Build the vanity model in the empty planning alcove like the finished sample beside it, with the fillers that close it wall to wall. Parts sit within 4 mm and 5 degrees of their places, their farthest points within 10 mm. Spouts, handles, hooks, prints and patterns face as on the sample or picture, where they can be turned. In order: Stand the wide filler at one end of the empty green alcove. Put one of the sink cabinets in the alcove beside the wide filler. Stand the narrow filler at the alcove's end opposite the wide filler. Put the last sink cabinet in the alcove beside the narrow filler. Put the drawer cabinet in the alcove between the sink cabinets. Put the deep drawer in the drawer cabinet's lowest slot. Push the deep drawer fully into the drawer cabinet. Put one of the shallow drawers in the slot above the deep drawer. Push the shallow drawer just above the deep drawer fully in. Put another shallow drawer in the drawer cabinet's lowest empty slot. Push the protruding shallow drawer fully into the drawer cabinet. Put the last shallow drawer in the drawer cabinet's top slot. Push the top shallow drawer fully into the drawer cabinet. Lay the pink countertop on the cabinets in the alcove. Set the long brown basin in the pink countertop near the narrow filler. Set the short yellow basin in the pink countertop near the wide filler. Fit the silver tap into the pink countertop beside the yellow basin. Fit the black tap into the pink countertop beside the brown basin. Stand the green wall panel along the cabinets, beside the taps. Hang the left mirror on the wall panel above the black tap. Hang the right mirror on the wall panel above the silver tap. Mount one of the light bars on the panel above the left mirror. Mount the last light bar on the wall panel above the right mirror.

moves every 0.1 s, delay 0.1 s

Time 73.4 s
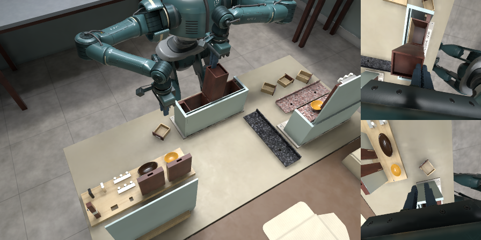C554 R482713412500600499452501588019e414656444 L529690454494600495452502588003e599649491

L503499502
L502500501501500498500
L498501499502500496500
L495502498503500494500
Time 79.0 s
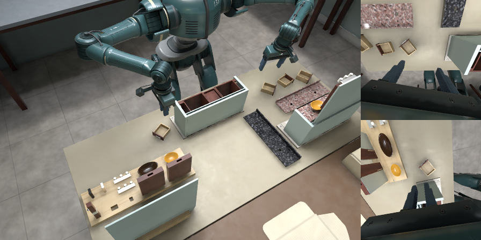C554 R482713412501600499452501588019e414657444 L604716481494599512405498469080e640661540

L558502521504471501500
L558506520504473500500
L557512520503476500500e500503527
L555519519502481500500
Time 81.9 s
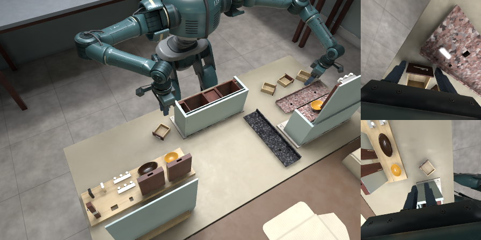C554 R482713412500600499452501588019e414656444 L672763507483598513440501420074e641678557

hold
hold
L500499500
L499492500500501500493
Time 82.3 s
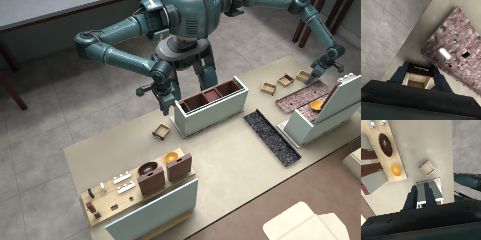C554 R482713412500600499452501588019e414656444 L672763507483598513441501419060e641679557

L499486500
L499483500
L499485500501500500504
L500491500
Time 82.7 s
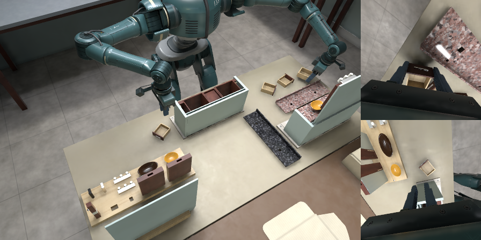C554 R482713412500600499452501588019e414656444 L672757507484598513440501420060e641677559

L500497500
hold
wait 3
L500493500
L500486500
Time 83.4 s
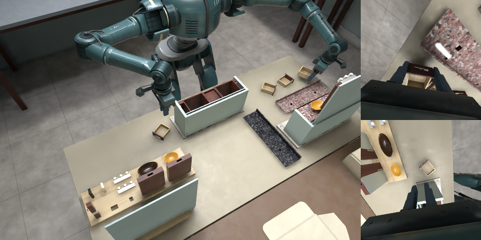C554 R482713412500600499452501588019e414656444 L672755507484598514440502420060e641676559

L500478500
L500475500
L500478500e500490505
L500484501
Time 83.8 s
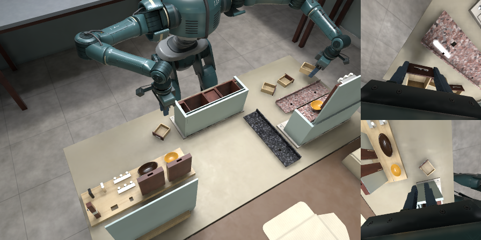C554 R482713412500600499452501588019e414656444 L673747507484598514440502420060e642673561

L500492500
L500498500
hold
hold
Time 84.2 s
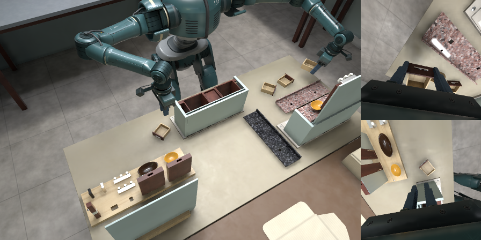C554 R482713412500600499452501588019e414656444 L673743507484598514441502420060e642671562

B499498500
B497493500
B494485501
B491477501
B488472501
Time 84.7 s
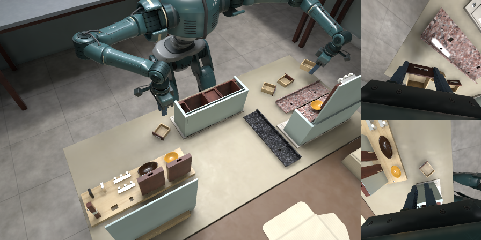C554 R479713412500600499452501587019e410656443 L670743507484598514441502420060e638671562

B487469501
B486469501
B487470501
B489474500
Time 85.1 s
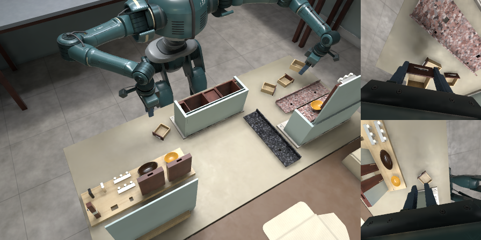C554 R465713410500600499451501587019e397656442 L656743506484598514441502419060e624671561

B492480500
B495487500
hold
hold
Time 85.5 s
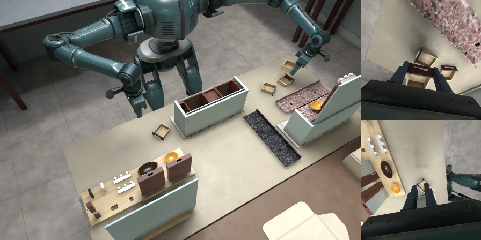C554 R455713409501600499451501587019e387656441 L645743505484598514441502419060e614671560

hold
L500500500
hold
hold
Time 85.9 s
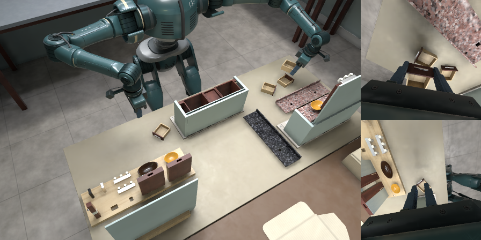C554 R455713409500600499451501587019e387656441 L646743505484598514441502419060e614671560

hold
L492494500500507500500
L482486501501515500500
L469476501501524501500
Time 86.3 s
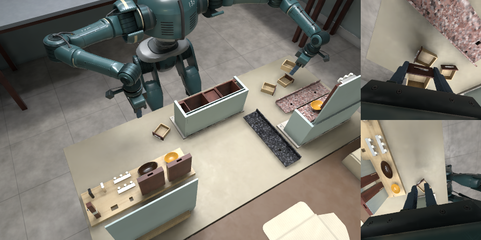C554 R455713409500600499451501587019e387656441 L644742505484598515438502422060e614671560

L459468502501532501500
L454464502502538501500
L451463501502540501500
L449467498502541501500
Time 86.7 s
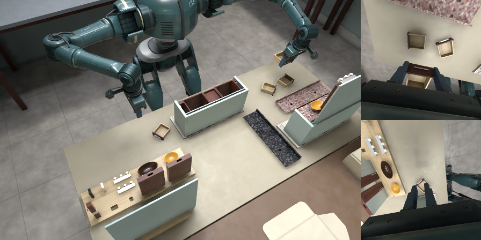C554 R455713409500600499451501587019e387656441 L628729505492597522410503457060e613668567

L448472497502541501500e500491495
L445479494502541501500e501489486
L443486491502541500500
L442492489502541500500
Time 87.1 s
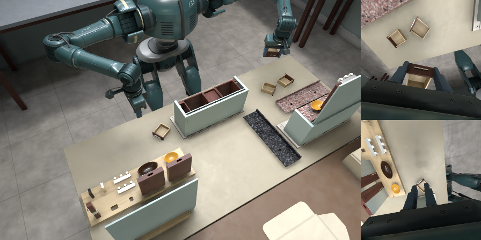C554 R455713409500600499451501587019e387656441 L606717503507597525401503516060e614664565

L441497487502540500500
L440500486502540500500
L439500485502540500500
L439501484501540500500e487484439
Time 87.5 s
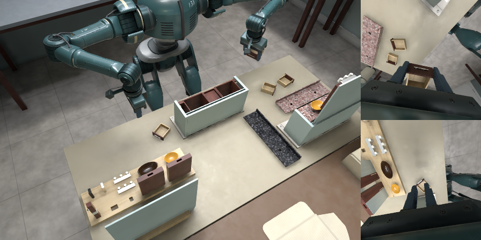C554 R455713409500600499451501587019e387656441 L581715498522596519428502570060e614661549

L440505483501540500500e479479436
L444511483501541499500
L447518482501541499500
L451527481500541500500
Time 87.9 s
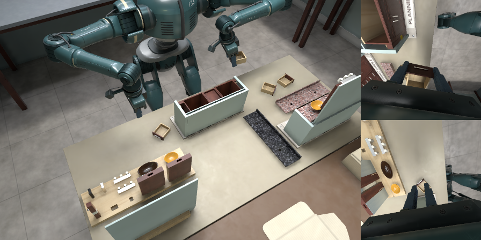C554 R455713409500600499451501587019e387656441 L555717491531595505481501598060e606655522

L454535480500541500500
L458542480500540499500e466520458
L460547479499540499500e468522465
Re500500500 L461549480499540500500e471528473
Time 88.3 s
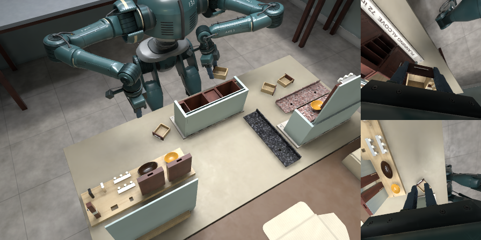C554 R455713409500600499451501587019e387656441 L535731482529595487540500591060e592662500

Re500500500 L464548481499538500500e474530479
L472541481498531499500e478523485
L483532482497522498500e486517491
L495522483496512498500e493510496
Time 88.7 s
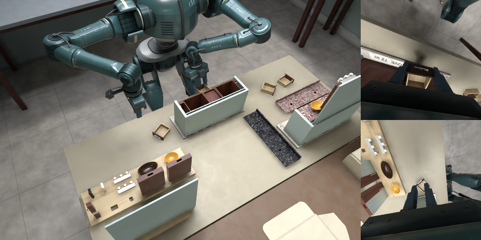C554 R455713409500600499451501587019e387656441 L520750474519594471582500557060e581673490

L503515484495505498500e496504498
L504508490e498501499
Le499501500
L501500499
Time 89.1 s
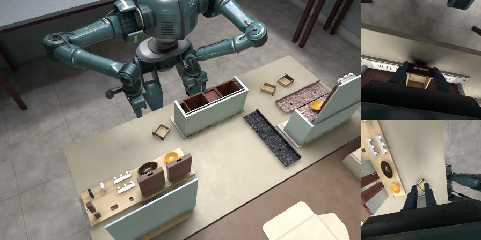C554 R455713409500600499451501587019e387656441 L519757468518591464588501547060e579676489

hold
hold
hold
hold
L500500498499499500500
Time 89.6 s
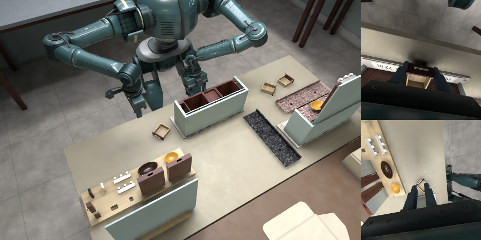C554 R455713409500600499451501587019e387656441 L519757468518591464588501547060e579676489

L501500496
L501501495499499499500
L502501495
L502501496500500500500
